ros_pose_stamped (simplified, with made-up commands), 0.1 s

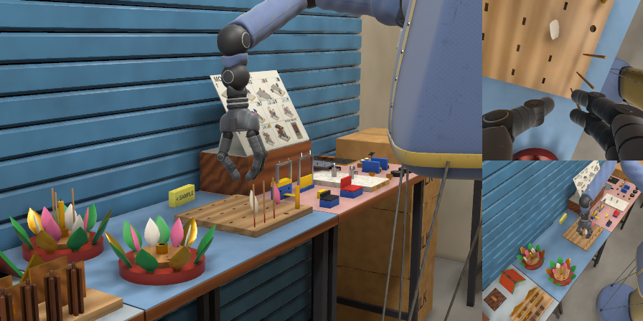R 542 -317 144, -9 8 -99, -97 20 10, 23, tips 0 -23 176, 15 22 178, -15 22 178. Base. Camera 274 1370 503, 16 -97 -19, -99 -16 -1
pose: {position: {x: 0.5423, y: -0.3169, z: 0.1444}, orientation: {x: 0.631, y: -0.774, z: -0.061, w: 0.009}}
gripper: {position: 0.0225}
thumb: {thumb_x: 0.0000, thumb_y: -0.0233, thumb_z: 0.1765}
index: {index_x: 0.0152, index_y: 0.0217, index_z: 0.1782}
middle: {middle_x: -0.0152, middle_y: 0.0218, middle_z: 0.1781}
base: {forward: 0.0000, left: 0.0000, turn_left: 0.000}

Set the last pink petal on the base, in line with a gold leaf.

pose: {position: {x: 0.5289, y: -0.3789, z: 0.1398}, orientation: {x: 0.605, y: -0.792, z: -0.073, w: 0.028}}
gripper: {position: 0.0222}
thumb: {thumb_x: 0.0000, thumb_y: -0.0234, thumb_z: 0.1765}
index: {index_x: 0.0152, index_y: 0.0218, index_z: 0.1782}
middle: {middle_x: -0.0152, middle_y: 0.0216, middle_z: 0.1780}
